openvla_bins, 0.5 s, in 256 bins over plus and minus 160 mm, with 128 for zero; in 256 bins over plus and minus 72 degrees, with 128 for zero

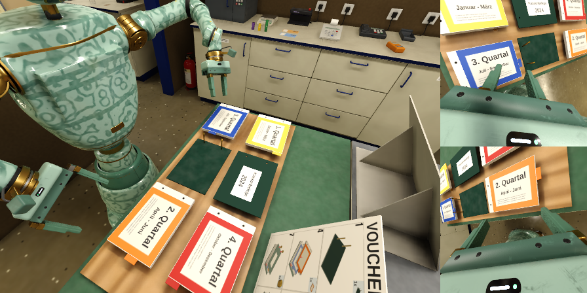R -317 139 489, 55 48 69, -34 88 -33, 110. L -5 -215 814, 12 97 19, -78 21 -59, 50. Base. Camera 609, 2 -70 -72

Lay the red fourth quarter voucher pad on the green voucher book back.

128 128 128 128 128 128 255 129 142 128 126 110 127 115 128 128 128
